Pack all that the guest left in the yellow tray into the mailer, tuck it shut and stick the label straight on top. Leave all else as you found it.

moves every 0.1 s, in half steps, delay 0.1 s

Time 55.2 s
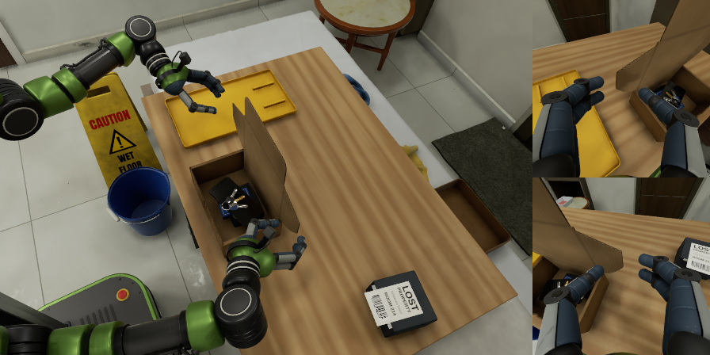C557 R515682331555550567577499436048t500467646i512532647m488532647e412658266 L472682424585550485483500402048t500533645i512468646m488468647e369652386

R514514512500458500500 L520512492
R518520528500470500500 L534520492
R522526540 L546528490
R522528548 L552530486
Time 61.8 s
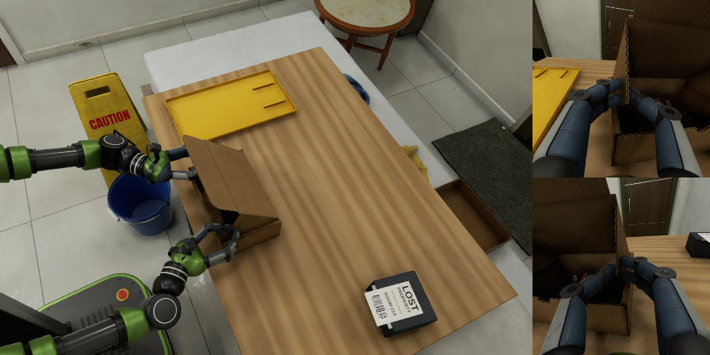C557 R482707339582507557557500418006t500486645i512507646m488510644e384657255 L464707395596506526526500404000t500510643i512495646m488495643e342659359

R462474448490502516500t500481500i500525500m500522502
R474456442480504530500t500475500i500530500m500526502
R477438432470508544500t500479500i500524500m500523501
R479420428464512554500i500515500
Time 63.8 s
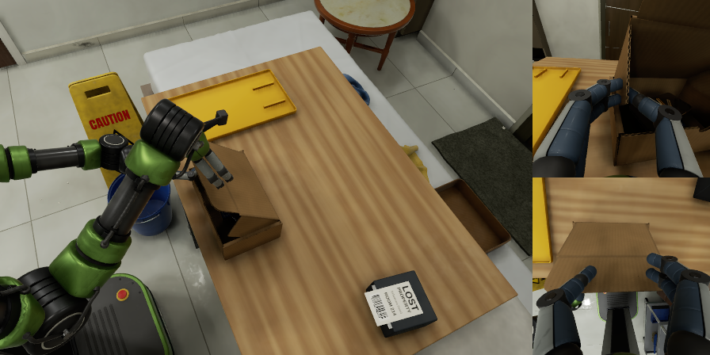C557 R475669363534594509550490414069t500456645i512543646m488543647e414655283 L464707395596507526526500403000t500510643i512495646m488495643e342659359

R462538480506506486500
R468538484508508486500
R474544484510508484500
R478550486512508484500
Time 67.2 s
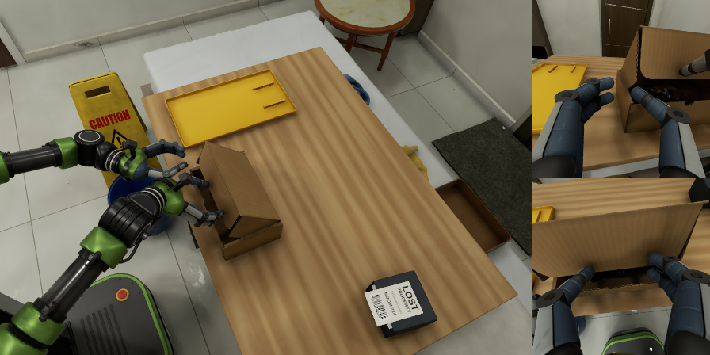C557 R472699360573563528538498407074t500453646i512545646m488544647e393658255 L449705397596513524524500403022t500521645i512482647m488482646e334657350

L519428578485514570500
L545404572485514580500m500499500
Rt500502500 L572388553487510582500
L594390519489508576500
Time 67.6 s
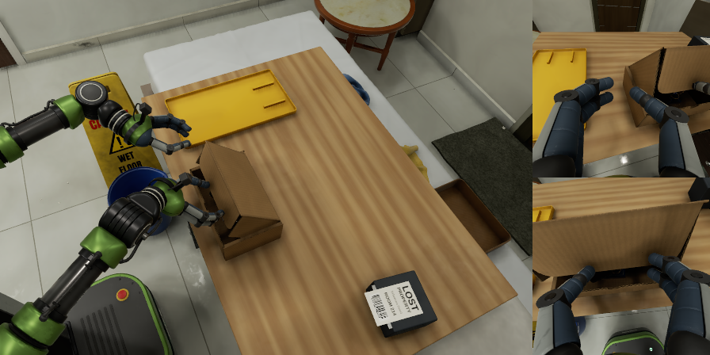C557 R472699360573563528538498407074t500454646i512545646m488544647e393658255 L455692407585551513515500401022t500521645i512481647m488481646e343659358

L608406489491508568500
Rt500502499 L612444453492506558500
L613480423492506548500
L609510399494504540500
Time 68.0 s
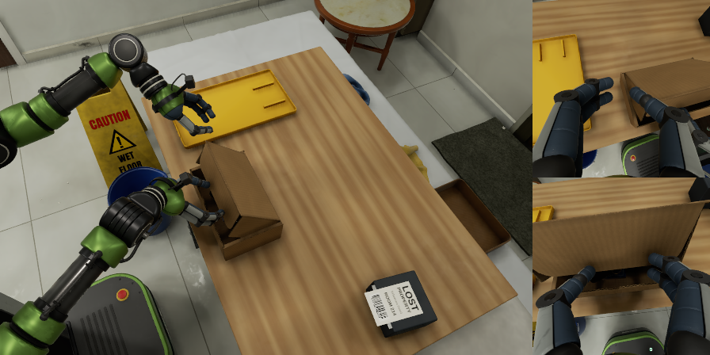C557 R472699360573563528538498407073t500455645i512545646m488544647e393658255 L473682403563578507511501401022t500520645i512481647m488481646e364656372

L605526389496504534500
L577536399496504526500
L545542418498504518500
Rt500500501 L512540446498502510500
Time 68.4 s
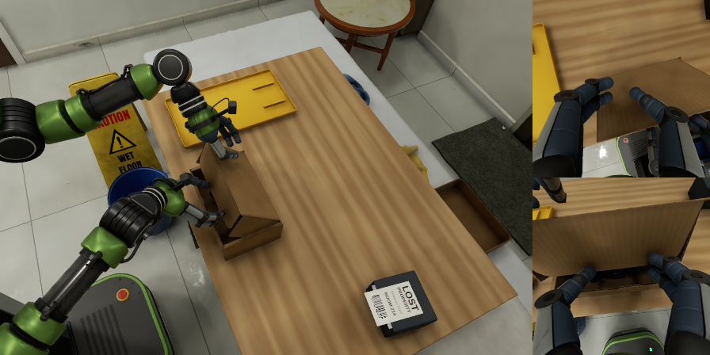C557 R472699360573563528538498407073t500455645i512545646m488544647e393658254 L487687386549587505509500400022t500521645i512481647m488481646e377653372

L492532468
R498504500 L482524484
R498510498500502496500 L480518490500500498500
R494520498502502494500 L480516492500500494500
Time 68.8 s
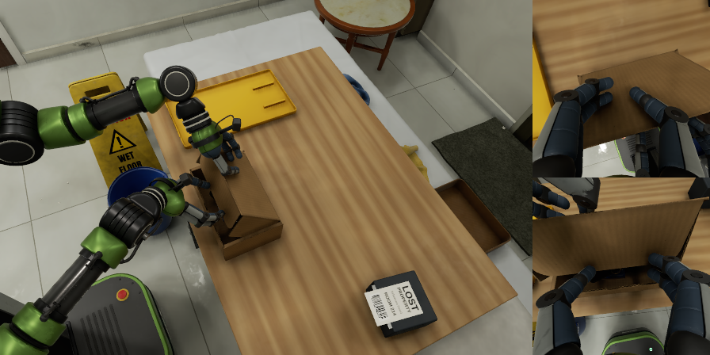C557 R472700360573563528537498407073t500455646i512545646m488544647e393658254 L485692382547588504508500400022t500520645i512481647m488481646e376653371

R492526496504502492500 L480518490500500490500
R490532496504504492500 L476520490500500488500
R490534494504504492500t500499500 L476522490502500488500
R490526496504504494500 L478524492502500488500
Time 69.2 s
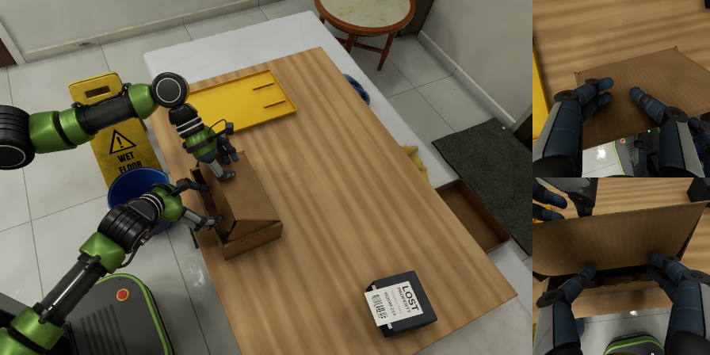C557 R471705359576559528536498407073t500455646i512545646m488544647e393658253 L482694381553585505508500400023t500520645i512481647m488480646e370655369

R494516498 L480522492500500488500
R494508498 L480524492500500488500m500501500
R494502498502502500500 L482522492500500488500
R490498496 L482522492500500488500m500502500
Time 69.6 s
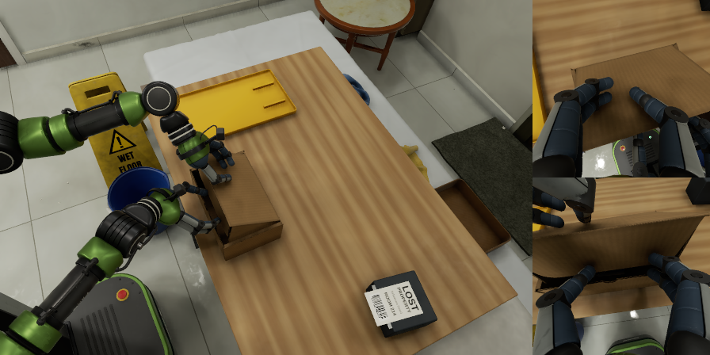C557 R469707359577558528535499406073t500454646i512545646m488544647e393658252 L480697380558581505508500400023t500520645i512481647m488480647e364657367

R486496494500500500500 L482520490500500490500
R474496486t500499500 L480520484500500488500
R464496478t500503500i500496500m500497500 L478520480500500488500m500503500
R466492464t500512500i500488500m500488500 L474524474500500484500
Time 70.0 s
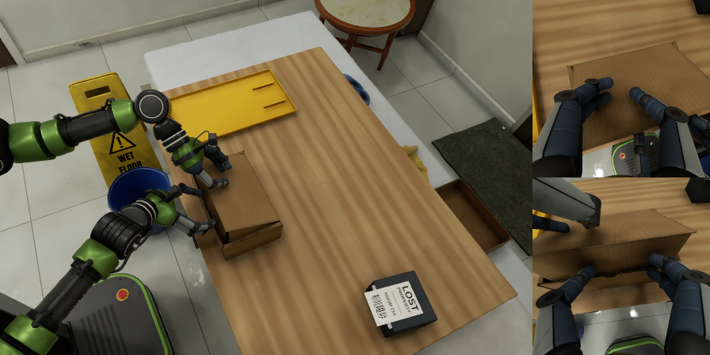C557 R466707357577558528535499407073t500454646i512544646m488544647e392657249 L478700378564577505508500400023t500520645i512481647m488479647e359658365

R476484446i500488500m500488500 L474526470502500482500m500505499
R485472410498498500500t500507500i500494500m500494500 L474532464502500482500
R495460376496496498500t500506499i500495500m500495500 L476534462502500482500
R513458364488488492500t500503500i500498500m500498500 L482532466500500482500m500504499
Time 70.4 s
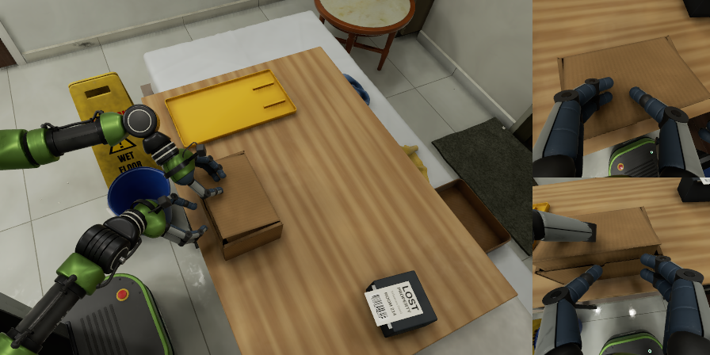C557 R463703342576558528537497407050t500466645i512533647m488533647e385654239 L474705373572569506508501400022t500520645i512481647m488481647e351658362

R533460372480480486500t500507499i500495500m500495500 L486530472500500484500
R553464384470470480500t500501500i500499500m500498500 L490526480500500488500
R575466391460460474500t500506499i500495499m500495499 L494522486m500502499
R585470399456454472500t500499500i500499500m500499500 L496520492m500501499
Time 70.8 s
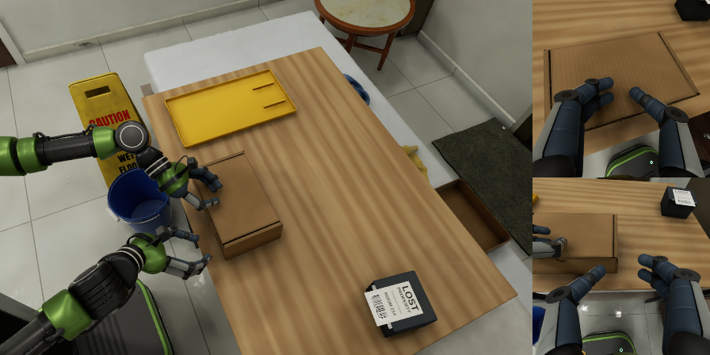C557 R470698324577556531548481415043t500470645i512531646m488530646e368650240 L473709369576565506508500400021t500520645i512481647m488483646e347659361

R579474415460460474500 L498514496
R559482436468470480500t500497501 L500510498m500499500
R534490462480482488500m500501500
Lm500498501
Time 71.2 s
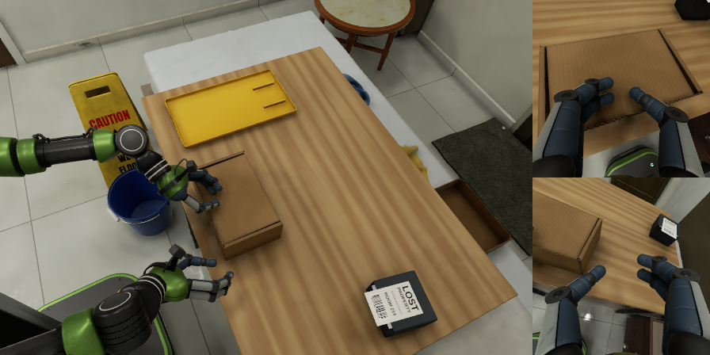C557 R481694313577553536560459431044t500469646i512530646m488530647e367652253 L473710369576564506508500400021t500520645i512481647m488483645e347659361

Lm500498502
R502500498 Lm500498502
Lm500498502
Rt500502500i500499500m500498500 Lt500502500i500498500m500495502
R510502498496500498500t500510500i500490500m500490500 L500500498t500504500i500496500m500492502
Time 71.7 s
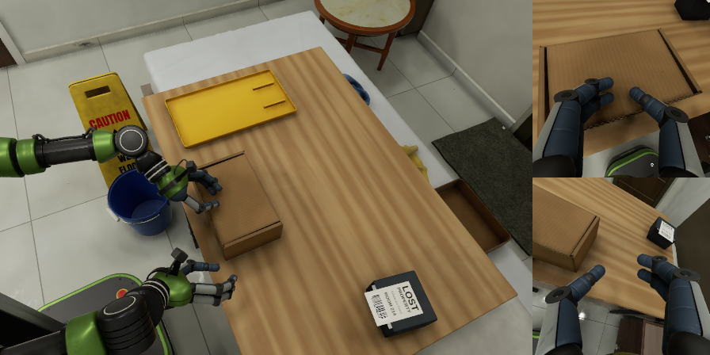C557 R482694312577553536560457432043t500470646i512529646m488529647e368653254 L473710369576564506508501400023t500521645i512480647m488483646e347659361

R524506496492498496500t500503499i500498500m500498500 L500494498m500491502
R554514490482494492500t500501500i500499500m500499500 L500478500m500490502
R584522485474488486500t500505500i500495500m500495500 L500460504m500491502
R612528479464484482500t500505500i500495500m500495500 L506452518502504506500m500498500
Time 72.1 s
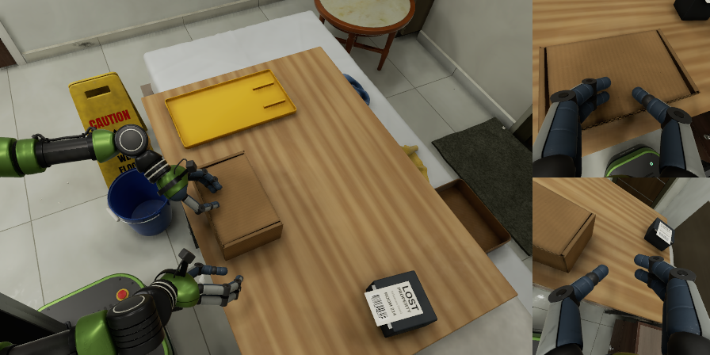C557 R489696311578552534560450438034t500474646i512525647m488525647e373655256 L473707369576565506508500400031t500524645i512477647m488474648e347659361

R628530475458482478500t500505500i500495500m500495500 L512454536506508512500m500503499
R636532473456482478500t500501500i500499500m500499500 L520464556508514520500
R638534473454482478500t500504499i500497499m500497499 L527476570512516528500
R638536473454482478500t500501500i500499500m500499500 L529484580512518532500
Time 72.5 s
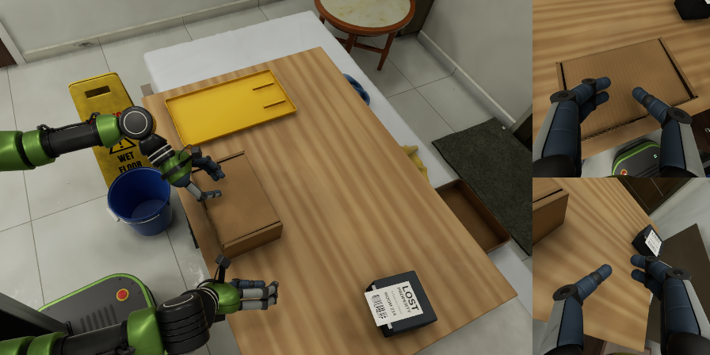C557 R514702306582550529558428462024t500480645i512520646m488520646e392658262 L476701378569573504500505400030t500524645i512477647m488476647e354658364

R638534473454482476500t500503499i500498499m500497499 L529488582514520534500
R638534473454482476500t500500501i500500501m500500501 L529486584514520534500
R638532473454482476500t500501500i500499500m500499500 L529486584514520534500
R634532473456482478500t500504498i500497499m500497499 L529486580512518532500
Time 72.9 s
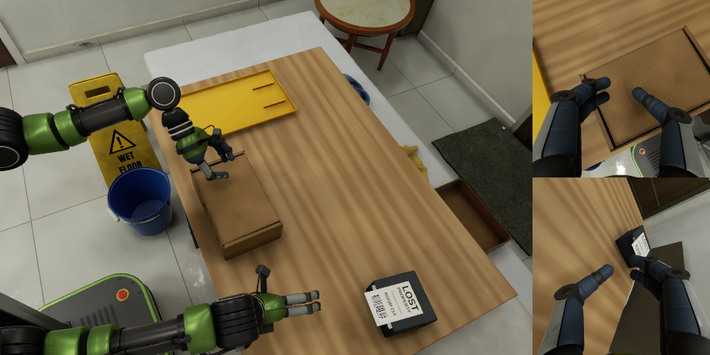C557 R537708302585546526550414488022t500481645i512520646m488519646e412658267 L481700391554584503487512402030t500524645i512477647m488476647e371655372

R628530475458484478500t500501500i500499500m500499500 L525488572510518530500
R606526479464486482500t500499500 L518490556508514524500
R576518483472490486500t500498501 L512492540506510518500
R544510490 L506494524
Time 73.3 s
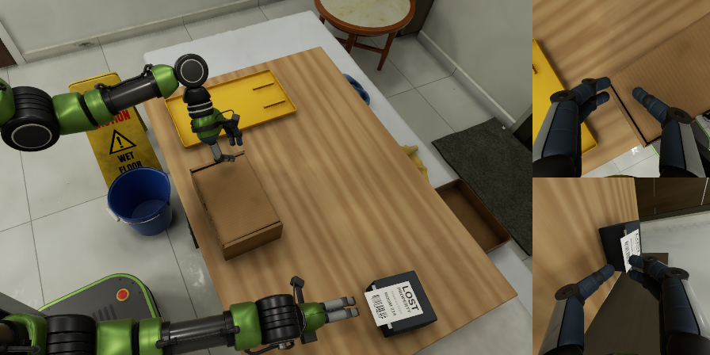C557 R554713298587542524542409509021t500481645i512519646m488519647e428654270 L485699400543590503478514404030t500524645i512477647m488476647e385649379

R520502494492498496500 L500496510
hold
L496498500502500500500
hold
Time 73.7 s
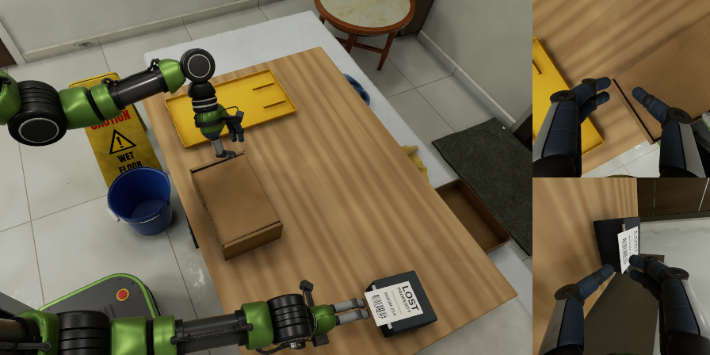C557 R556713298588542524541409511021t500481645i512519646m488519647e431653270 L484699401542591503477514404030t500524645i512477647m488476647e386648380

hold
R510506504
R522512510
R540520516
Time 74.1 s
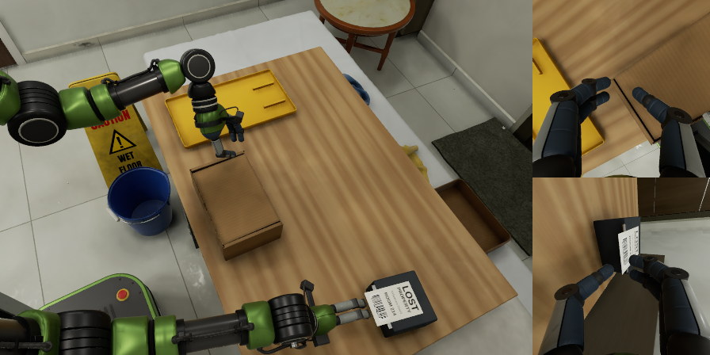C557 R558714299588542524541409511021t500481645i512519646m488519647e433652271 L485699401542591504477515404030t500524645i512477647m488476647e386648380

R548522518500502500500t500503500i500496500m500496500
R546516516t500504500i500495500m500495500
R536510512t500504500i500495500m500495500
Rt500504500i500495500m500495500
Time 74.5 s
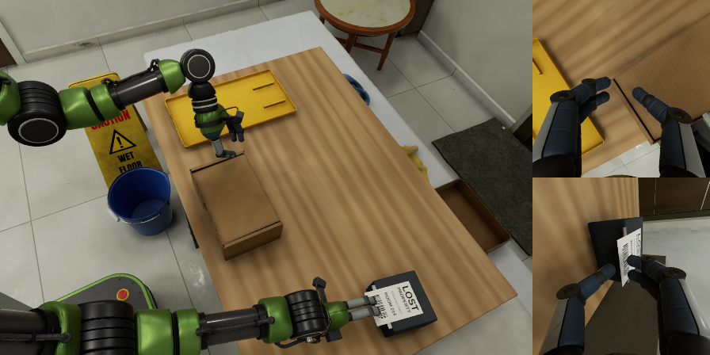C557 R565717301588542523541409511013t500484645i512515647m488515647e444647273 L485699401542591504477515404030t500524645i512477647m488476647e386648380

R508498504t500504500i500495500m500495500
Rt500504500i500495500m500495500
Rt500504500i500495500m500495500
Rt500504500i500495500m500495500
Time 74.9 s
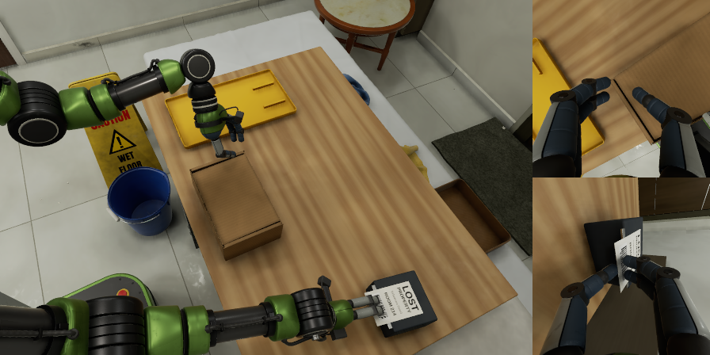C557 R566717301588542523541409511002t500489645i512509647m488508647e446646274 L484699401542591504477515404030t500524645i512477647m488476647e386648380

Rt500504500i500495500m500495500
Rt500505500i500499500m500499500
Rt500501499i500498499m500498499
Rt500504498i500496498m500495498
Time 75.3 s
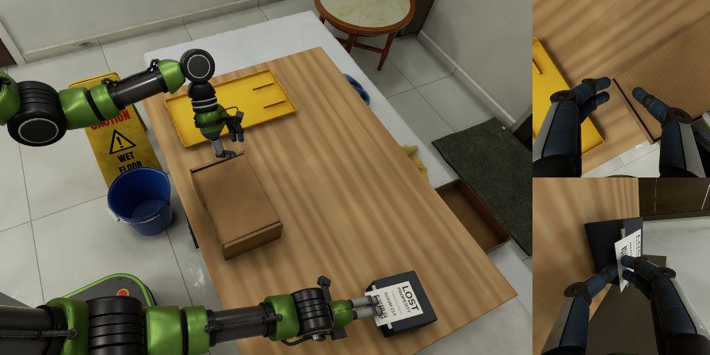C557 R566717301588542523541409511001t500490646i512508647m488508648e445646274 L485699401542591504477515404030t500524645i512477647m488476647e386648380

Rt500507497i500492497m500492497
Rt500509496i500492497m500492497
hold
R498496500
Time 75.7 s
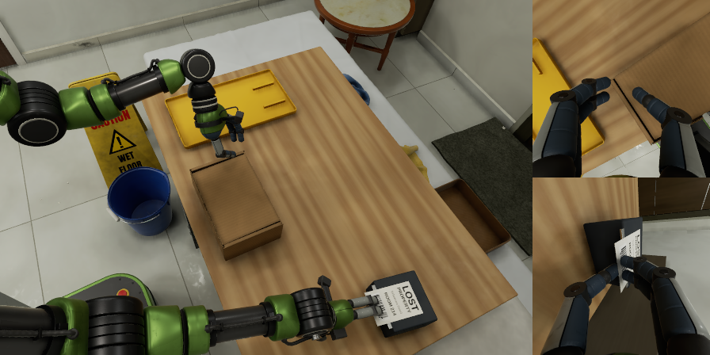C557 R566717301588542523541409510000t500491645i512507647m488507647e446646274 L485699401542591504477515404030t500524645i512477647m488476647e386648380

R498490500
R496474498
R496456498t500507497m500493497
R494432498 L498498500
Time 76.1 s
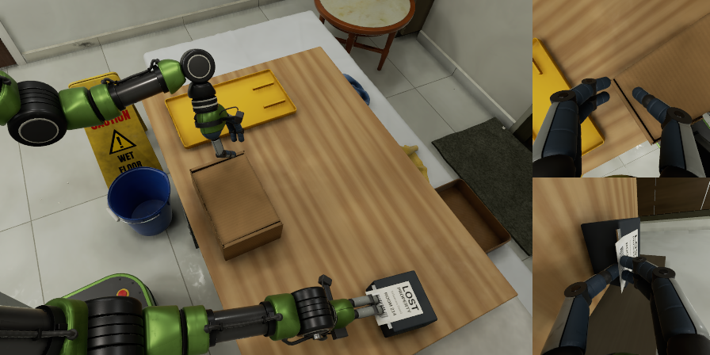C557 R567714301588542523541409511000t500492645i512506647m488506647e444646273 L485699401542591504477515404030t500524645i512477647m488476647e386648380

R488406498t500507497m500493497
R480392502
R468390510
R448406528500498500500
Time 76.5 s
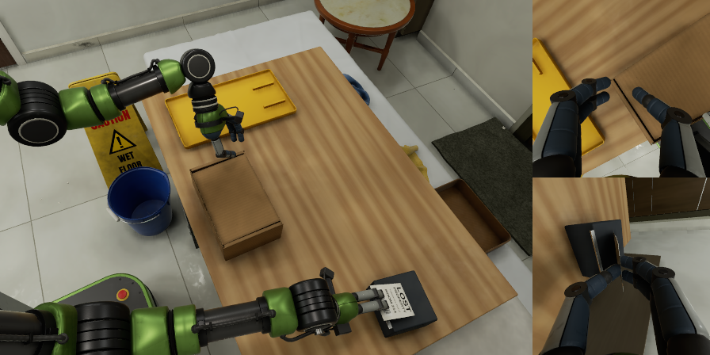C557 R563697302588542523541409511000t500493644i512506647m488506647e438650272 L485699401542591504477515404030t500524645i512477647m488476647e386648380

R422432551500496500500
R397458575500494498500
R373480593500492498500
R359494605500490498500
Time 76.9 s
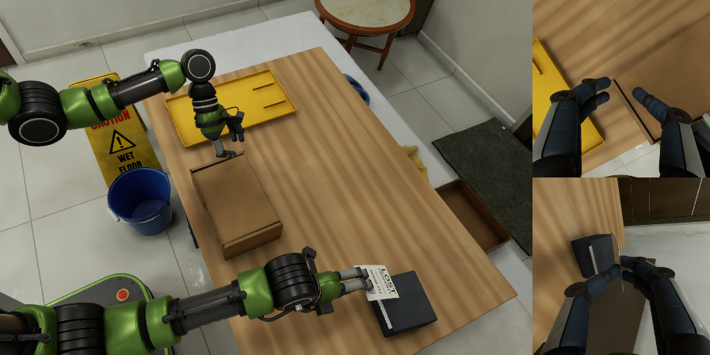C557 R547690314587542526541409512000t500493644i512506647m488506647e426654273 L485699401542591504477515404030t500524645i512477647m488476647e386648380

R355500609500490500500
R353504611500490500500
R355504611500492500500
R355504611502490500500
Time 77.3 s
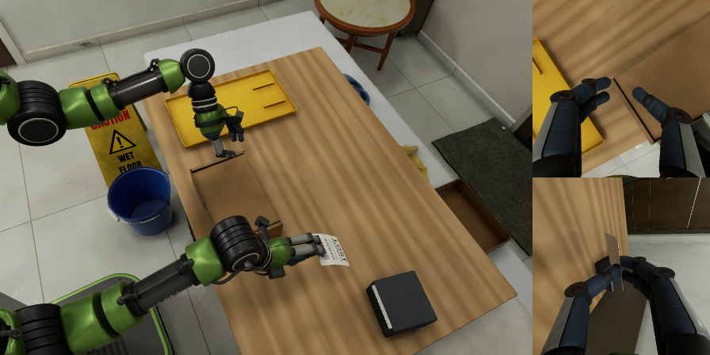C557 R526691331586543529540410514000t500493644i512506647m488506647e411657272 L485699401542591504477515404030t500524645i512477647m488476647e386647380

R353504611502490500500
R353504609502490500500
R353504609500490500500
R355504609500490500500
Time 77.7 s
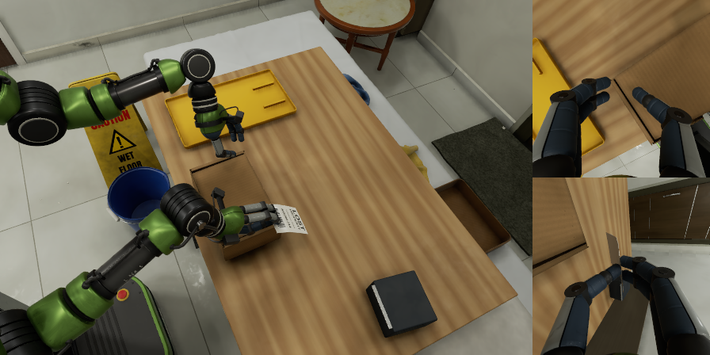C557 R502692349584542533539409516000t500493644i512506647m488506647e404658269 L485699401542591504477515404030t500524645i512477647m488476647e386647380

R359504607500490500500
R377504593
R405502571500494500500
R438502545t500505498i500493497m500492497
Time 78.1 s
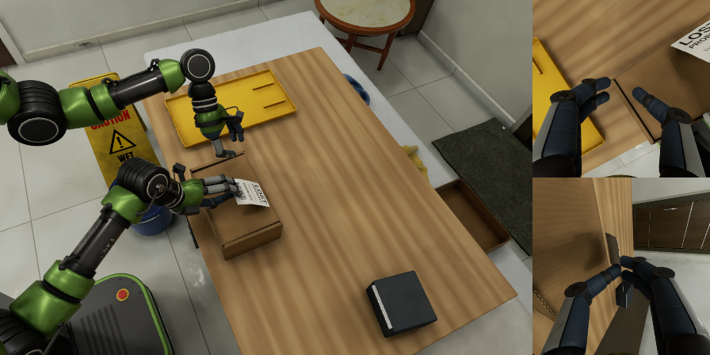C557 R482692365583542537538409518000t500493644i512506647m488506647e402658271 L485699401542591504477515404030t500524645i512477647m488476647e387647380

R468500522
R486500508502498500500
hold
hold
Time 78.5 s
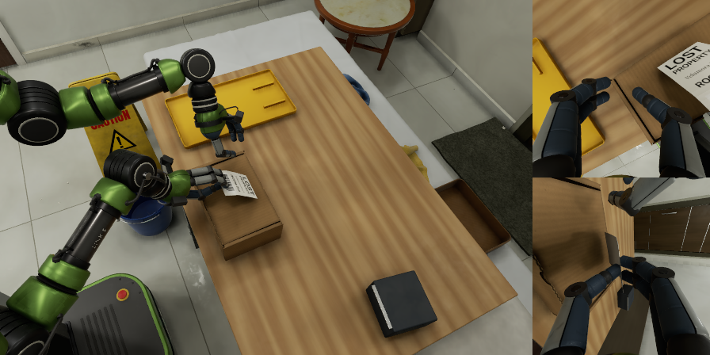C557 R478693368582542538538409518000t500492644i512506646m488505647e402658272 L485699401542591504477515404030t500524645i512477647m488476647e387647380

hold
R496514498500498500500 L504502484
R492528498 L510504470
R486540494 L516510456
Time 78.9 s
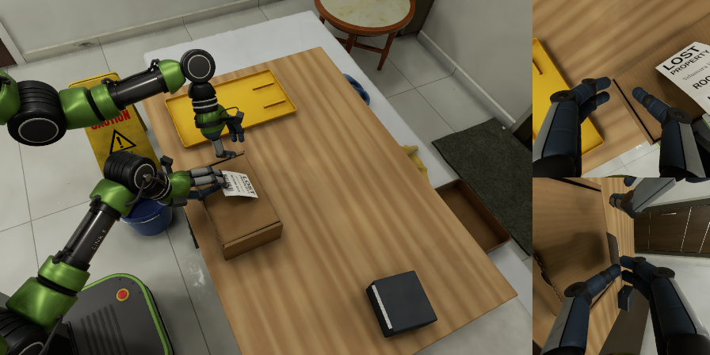C557 R478695368582542538538409518000t500492644i512506646m488505647e402658271 L485699400542591504477515404030t500524645i512477647m488476647e387647379

R482542490500498500500 L520514448
R480542488500498502500 L524520444
R480542488498498504500 L524524444
R488538492496500506500 L524530446
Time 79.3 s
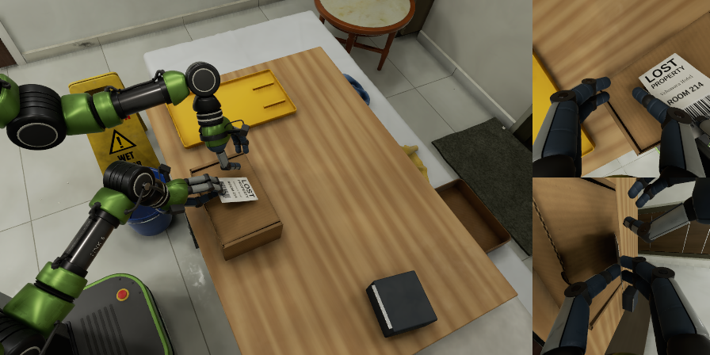C557 R474702366581543539539410519000t500492644i512506646m488505647e401658269 L489703390542591504477515404030t500524645i512477647m488476647e388647376

R496534498496500508500 L520536450
R502528502496500510500 L516536464
R506522504496500512500 L508534478
R504514502496500510500 L502532490
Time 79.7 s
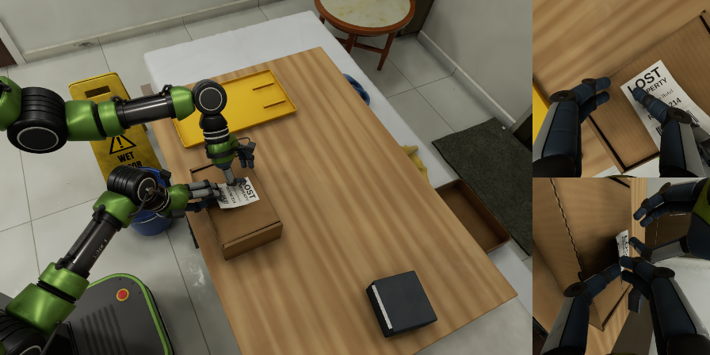C557 R475707367579548538543412521000t500492644i512505646m488505647e402658271 L492708385542591504477515404030t500524645i512477647m488476647e390647374

R502506502496500508500t500504499i500495498m500495498 L498528496
R500500500496500506500t500501499i500498499m500498499 L498522498
R502498500496500506500t500499500i500501500m500501500
Rt500498500i500502500m500502500 Lt500503502
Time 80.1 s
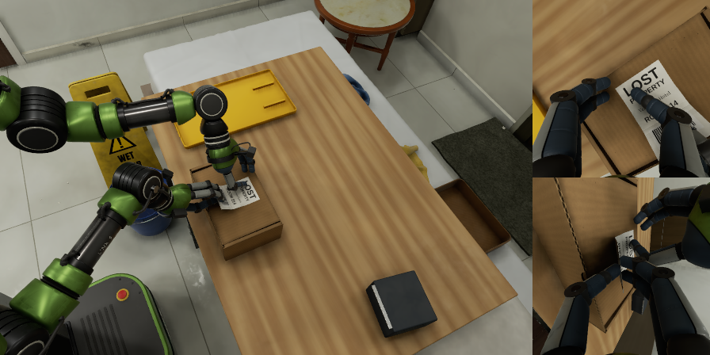C557 R475708367577552537547415522000t500491645i512506647m488506647e403658273 L492710384543590503477514404027t500521644i512477647m488476647e391646374

Rt500497500i500504500m500504500
R500500498t500495500i500505500m500505500 Lt500505503m500501500
R496498498t500492500i500508500m500508500
R494498496t500491501i500506500 Lt500506503
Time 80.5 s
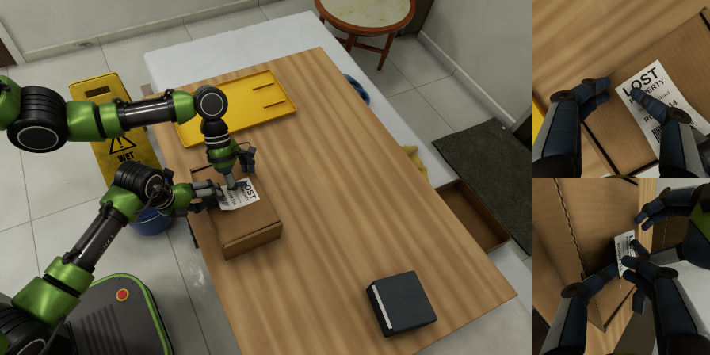C557 R475708367577553536548415523010t500485645i512512646m488512647e403658273 L492710384543590503477514404027t500521644i512477647m488477647e391646375

R492500496t500493501
R492500496t500495501 Lt500507503
R492500496 Lt500508503
R490500494t500499500 Lt500508504
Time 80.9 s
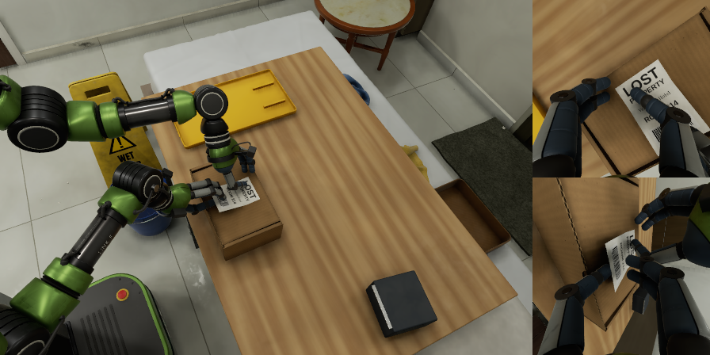C557 R474707367577553537548415523019t500479646i512515647m488515647e403658272 L492710384542591502477513404027t500522644i512477647m488477647e391646375

R490500494t500500499 Lt500508504
R488500492t500501499 Lt500509504
R486498492t500502499 Lt500509503
R484498492t500502499
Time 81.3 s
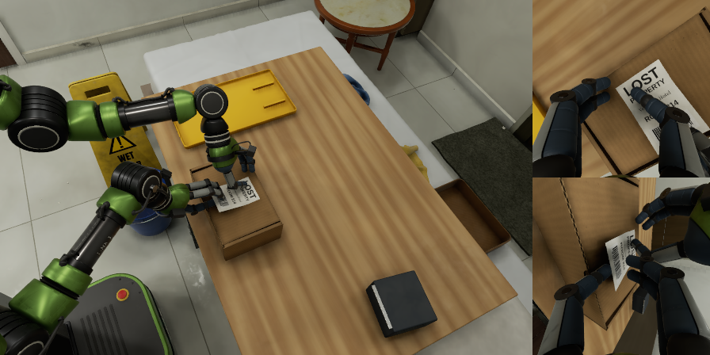C557 R474708366577552537547415523018t500479646i512515647m488515647e402658272 L492710384542591502477513404028t500522645i512477647m488477647e391646375

R482496490t500502499 Lt500510503
R478494488t500502499
R474492486t500502499
R470492484t500503500
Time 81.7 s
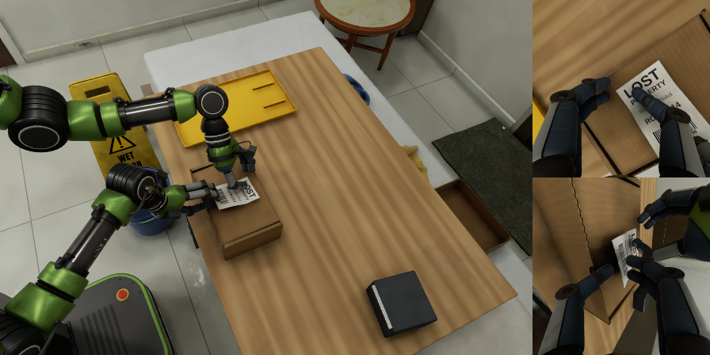C557 R470707365577553536548415523016t500482645i512515647m488515647e401658270 L492709384543590502477514404029t500523646i512477647m488477647e391646375

R466494480 Lt500510502
R468498478502500496500
R472504476504500492500
R468516466508500486500
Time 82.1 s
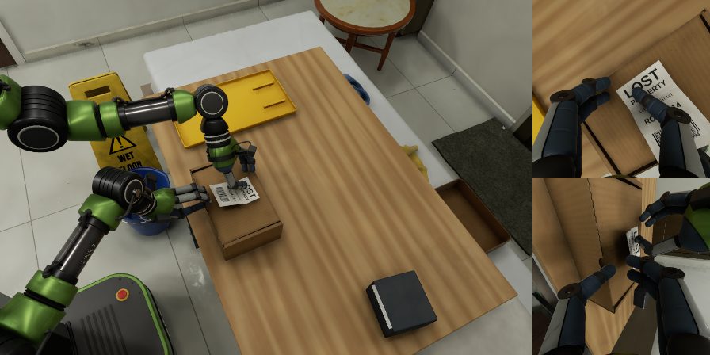C557 R465706361578551537546414522014t500484645i512515647m488515647e399659264 L493710384543590502477514404029t500524645i512477647m488477647e391646375

R466526454510502480500
R470542450512502478500
R482554452510500480500
R498564460 Lt500510503
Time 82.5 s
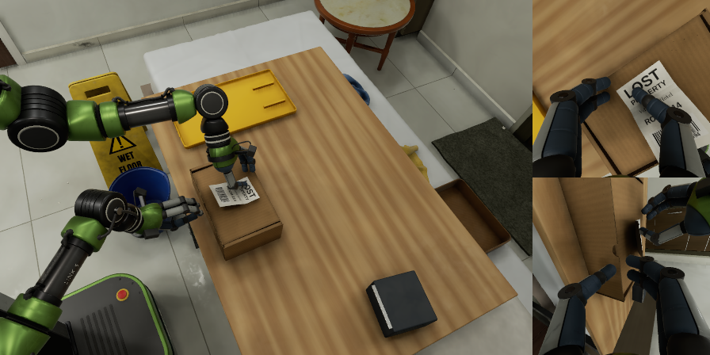C557 R460713353583539539535408517014t500484645i512515647m488515647e396658255 L493710384543590503477514404029t500524645i512477647m488477647e391646375

R510568470
R514558480
R512544486
R508526492
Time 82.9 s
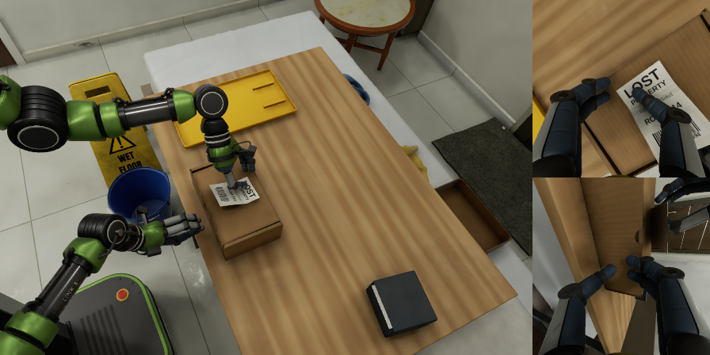C557 R462721350584537540534407516014t500484645i512515647m488515647e395658253 L493709384543590503477514404029t500524645i512477647m488477647e391646375

hold
R502504498
hold
Lt500511503
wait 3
R502502500
